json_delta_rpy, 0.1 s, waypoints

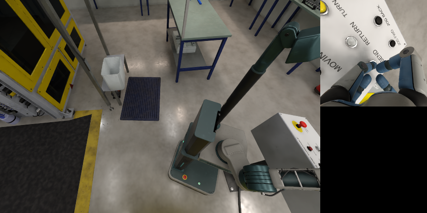R 647 -46 199, 11 -1 -99, 59 -80 7, 2, tips 0 0 158, 21 0 125, 0 21 125, -21 0 124. Base. Camera -263 -352 985, -21 48 -85, 93 38 -1

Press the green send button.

{"arm": {"position": {"x": 7.3, "y": 3.1, "z": 24.9}, "rotation": {"roll": -0.1, "pitch": 0.1, "yaw": 0.0}, "grip": 0.02, "thumb": {"thumb_x": 0.0, "thumb_y": -2.6, "thumb_z": 1.5}, "index": {"index_x": -0.2, "index_y": 0.0, "index_z": 1.1}, "middle": {"middle_x": 0.0, "middle_y": 0.6, "middle_z": -0.2}, "ring": {"ring_x": -0.7, "ring_y": 0.0, "ring_z": 0.5}}}
